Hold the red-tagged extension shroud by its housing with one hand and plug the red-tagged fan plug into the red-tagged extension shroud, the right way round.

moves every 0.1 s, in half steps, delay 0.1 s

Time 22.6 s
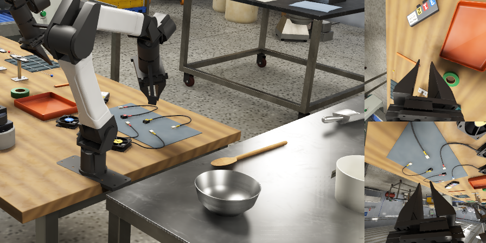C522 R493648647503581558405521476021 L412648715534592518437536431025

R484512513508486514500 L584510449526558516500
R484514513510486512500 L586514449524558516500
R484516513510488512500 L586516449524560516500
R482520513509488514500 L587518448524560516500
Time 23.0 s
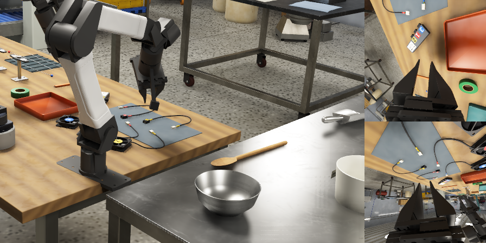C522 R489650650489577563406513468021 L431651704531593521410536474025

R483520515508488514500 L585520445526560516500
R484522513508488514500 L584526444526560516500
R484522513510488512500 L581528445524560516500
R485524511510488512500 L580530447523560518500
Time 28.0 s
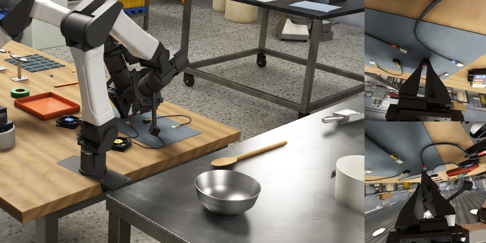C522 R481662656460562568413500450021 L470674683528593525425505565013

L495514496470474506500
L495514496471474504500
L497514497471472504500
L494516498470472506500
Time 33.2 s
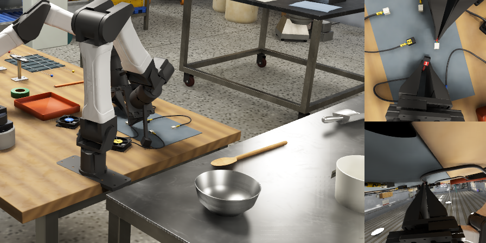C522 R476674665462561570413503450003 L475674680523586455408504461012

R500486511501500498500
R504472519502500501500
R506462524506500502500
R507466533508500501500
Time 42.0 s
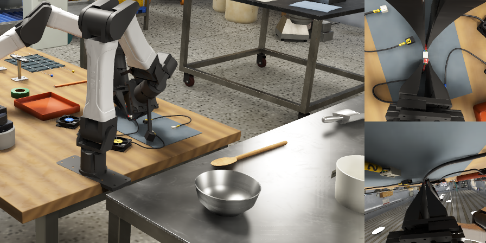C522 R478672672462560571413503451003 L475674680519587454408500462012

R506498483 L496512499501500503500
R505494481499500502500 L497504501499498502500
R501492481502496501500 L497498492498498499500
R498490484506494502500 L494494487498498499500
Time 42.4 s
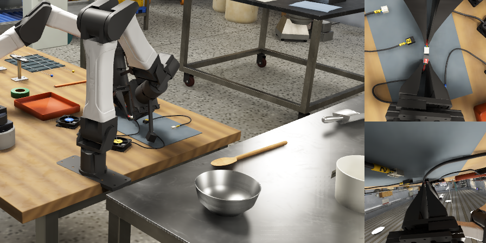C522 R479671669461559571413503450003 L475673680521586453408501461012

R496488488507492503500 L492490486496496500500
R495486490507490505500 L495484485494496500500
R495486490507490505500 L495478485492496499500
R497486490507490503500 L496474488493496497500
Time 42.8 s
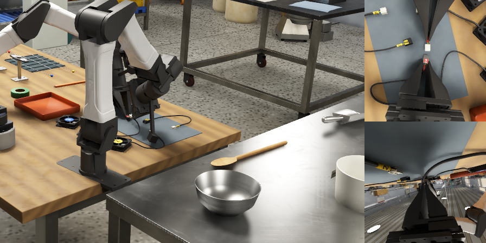C522 R478669667456556571416503446003 L474673678522584451409500459012

R498486493506492502500 L500476489495496496500
R500490496504494501500 L502482490497498497500
R501492498
L500494496498500499494
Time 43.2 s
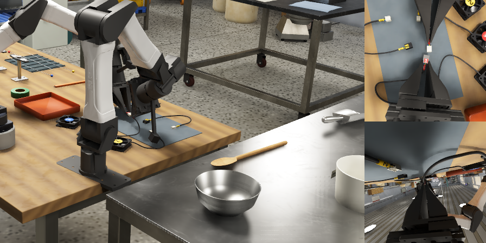C522 R478668665452553570419503442003 L473670677524583449410500457012

L500494496498500499494
L499494497498498499494
hold
hold
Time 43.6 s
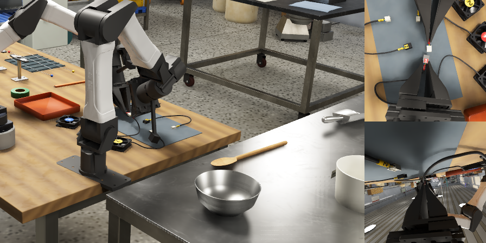C522 R478668665452553570419503442003 L473670677525582449410500456012

hold
hold
R499498502502498494500
R499500504503498493500
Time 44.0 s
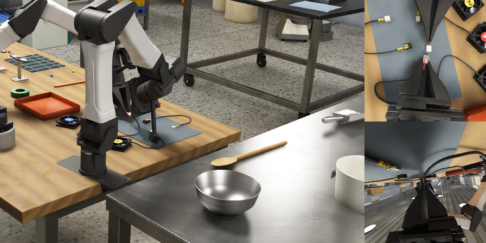C522 R478668665452553570419503441003 L473670676524582449410499456012

R499500504504498491500
R499502504504496489500
R499502502502496490500
R499502502501498492500
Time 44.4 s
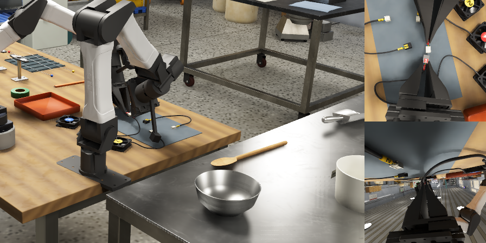C522 R477668666454555570421509440003 L473670676524582449410499456012

R499500502
hold
hold
R500498506
R496498511
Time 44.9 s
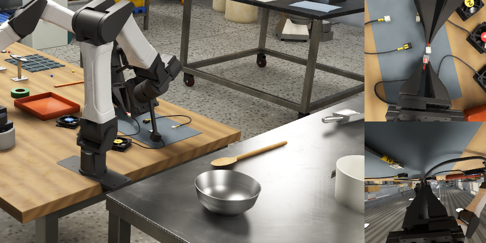C522 R477668666455556569421511440003 L473670676524582449410499456012

R498498512
R499498508
R500500506
R499502504
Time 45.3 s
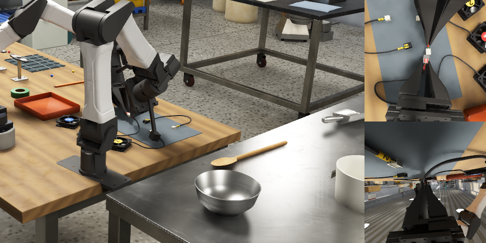C522 R477668667455556569421511440003 L473670677524583449410499456012

R499502504
hold
hold
R499502504
R500506504
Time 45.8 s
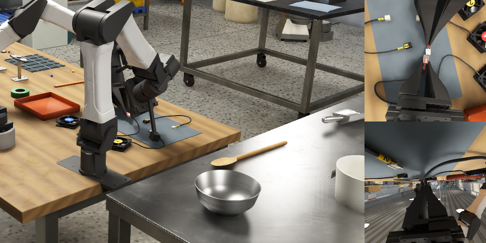C522 R477669667455556570421511440003 L473670677524583449410499456012

R502504505
R503502508
R503498508
hold
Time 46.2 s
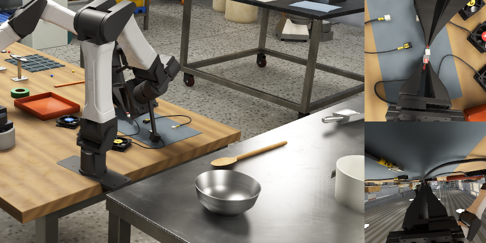C522 R477670668455556569421511440003 L473670677524583449410499456012

hold
R504498506
R506498507
hold
hold
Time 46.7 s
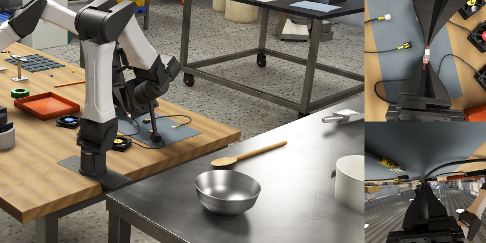C522 R478670668455556569421511440003 L473670677524583450410499456012

hold
R500498504
R499498504
R498498506
R498496510
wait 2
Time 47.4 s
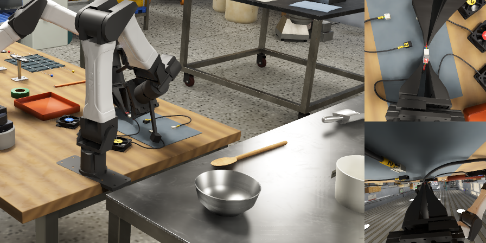C522 R477670668455557569421510440003 L473670677524583450410499456012

hold
R500494511505498498500 L506486490497502497500
R499492513 L506482485495502496500
R500492511501504496500 L507480481494504493500
R498490510497510492500 L509478478492504493500
R499486515495514490500 L508476473
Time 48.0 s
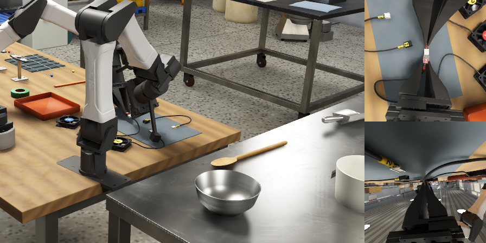C522 R477670668456557569420510441003 L473670677524583450410499456012

R498482516495516490500 L509476471490506492500
R495478519497514490500 L508476469
R494476521501512492500 L508474467
R490474526 L510474463488506491500
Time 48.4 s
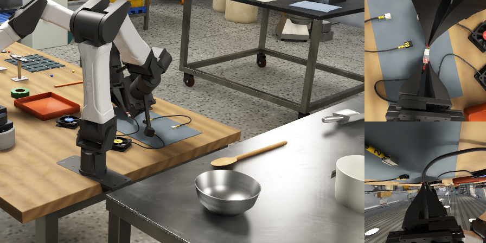C522 R477669668468565569414510450003 L473670677524583450410499456012

R489472528511498498500 L513474460
L513474460488508491500
R489474528515492501500
hold
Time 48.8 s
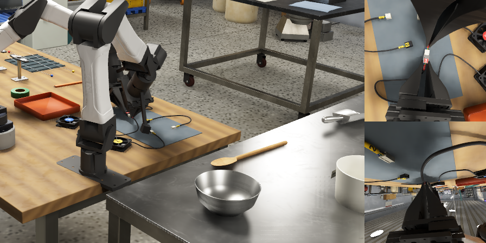C522 R476668669473568568412510454003 L473670677524583450410499456012

R489474528
R489472530 L512474457
R488468538517490500500 L514468452487510489500
R484462547520488499500 L517464444484510485500
R483456556522486500500 L518458436482512485500
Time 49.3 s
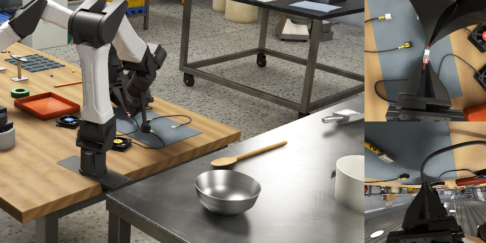C522 R476668669473568568412510454003 L473670677524583450410499456012

R479450560526484499500 L516456429482514485500
R478448562 L517452427
R479448560530484501500
R480448559 L518454425480514484500
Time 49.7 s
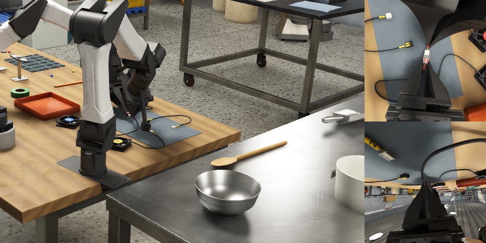C522 R476668669474570566412510454003 L473670677524583450410499456012

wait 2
R476440568536480501500 L519450417479516481500
R472430577540478502500 L521446407477518481500
R468422584544478502500 L521444401474520479500
R466416590547476501500 L521442395
R466416590547474501500 L520440392471520480500
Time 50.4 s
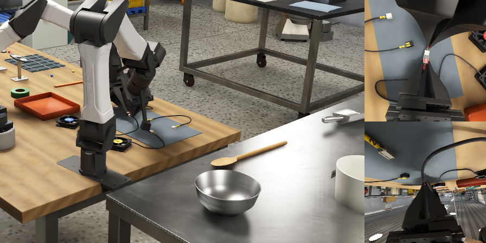C522 R476668670473570566412510454003 L473670677524583450410499456012

hold
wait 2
R463410595553474501500 L523434385471522476500
R459404602557470503500 L525428374467524474500
R457396608561468502500 L526422366463526473500
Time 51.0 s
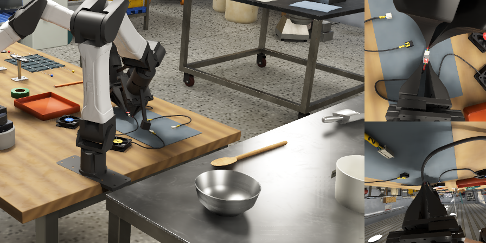C522 R476668670473571565412510453003 L473669676524583449410499456012

R455392611563468503500 L527416358462528470500
R455392611565468504500 L528414359
L528418361462528470500
R458394610564468501500
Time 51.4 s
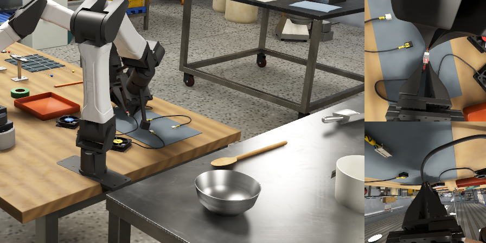C522 R476668670473570566412510453003 L473669676523583449410498457012

L528416361
hold
L528416361
R458392610
R455386611568466502500 L527412352458530469500
R454380613574462503500 L527408345457530466500
R451374616578460504500 L527404339453532465500
R449368617580458505500 L524402331451534466500
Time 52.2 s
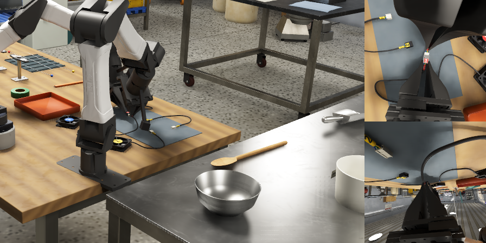C522 R476668671473569567412510454003 L473669676524582449410499456012

hold
R446366619 L524400331451534466500
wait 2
R456388603564466501500 L522418359458528471500
R465408585551472500500 L521432384466524476500
R473430569540478501500 L518446408474518479500
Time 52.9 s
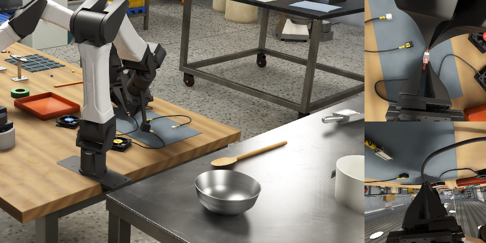C522 R476668670472568568412510454003 L473670676524583449410499456012

R483452551528486500500 L515460433480514484500
R489470534517492500500 L510474457486508491500
R496488516507496498500 L503486480493504495500
R501504496496500499500 L499496504500500500500
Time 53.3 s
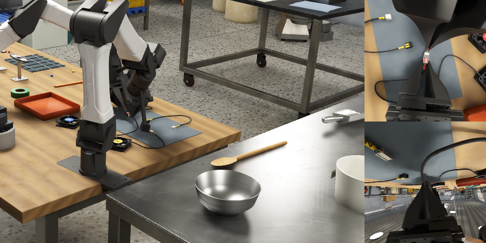C522 R476669669473570566412509454003 L473670677524583450410499455012

R507518481488506498500 L493506523505498504500
R507520477486506497500 L492506527505496504500
R505516482488504498500 L493502519
R502506494496500500500 L499496504501500498500
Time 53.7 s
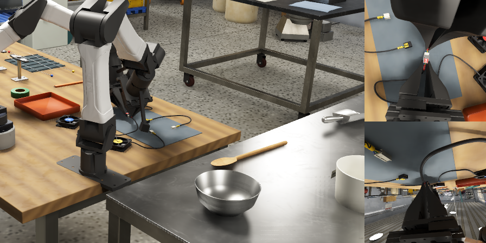C522 R476669669474571566411509454003 L473670678523584451411499455012

R497498507503498499500 L505488491498502495500
R496494509503498499500 L506486490495504496500
hold
L505486493498502495500
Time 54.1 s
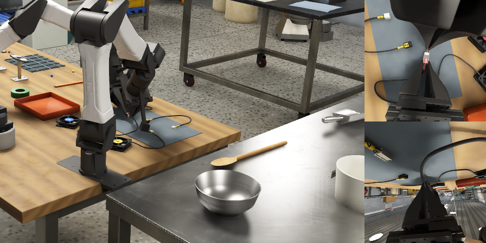C522 R476669669473570566412509454003 L473670677523584450410499456012

hold
hold
R500498506503498499521
hold
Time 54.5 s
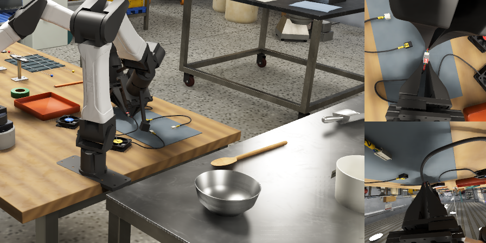C522 R476669669473570566412509454010 L473670677523584451410499456012

hold
hold
R501496503
R505486491
R510472478
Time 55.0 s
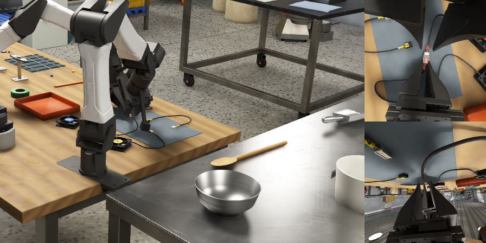C522 R476668669473570566412510453024 L473670677523584451410499456012

R524452466 L505494493499502497500
R530438460 L503502493501502498500
R531434458 L505510493504500500500
R527438459 L504516495506500502500
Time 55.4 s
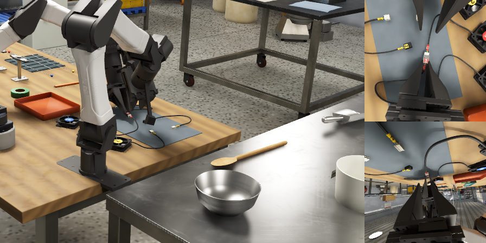C522 R482658661473570566412510453024 L473671676523584452410500456012

R522448466500502500500 L501518496506500502500
R517460472 L501518498506500502500
R509474482 L501518498505500504500
L501514498503500503500
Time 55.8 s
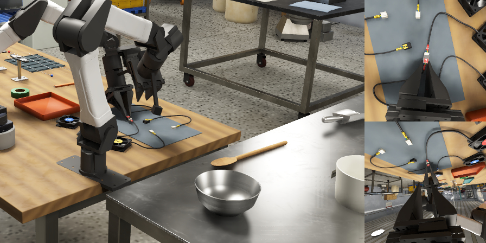C522 R485650656474570566412510454024 L474674676522586455410500457012

R500494500
hold
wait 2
L501506498502500501516
hold
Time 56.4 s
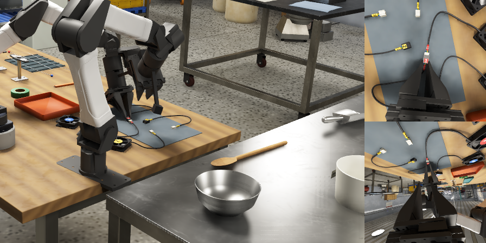C522 R485650656473570566412510454024 L474674676522587455410500457018

hold
hold
L499496502
L497478507
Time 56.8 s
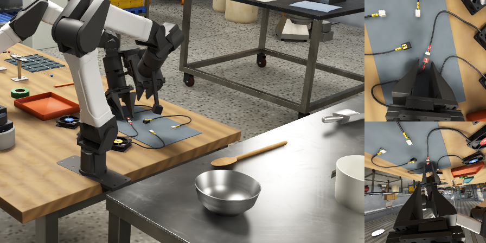C522 R485650656474570566412510454024 L474674676522587455410500456028

L491460514
L482442523
L477434532501498498500
L476430534
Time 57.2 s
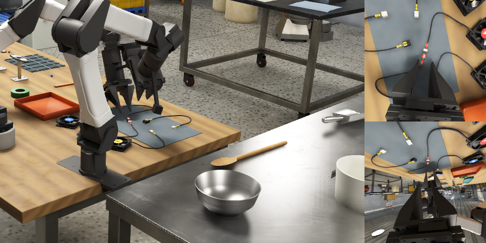C522 R485650656474570566412510454024 L471667679520587455410499457028

L478438530
L481450523
L488466515
L495480507
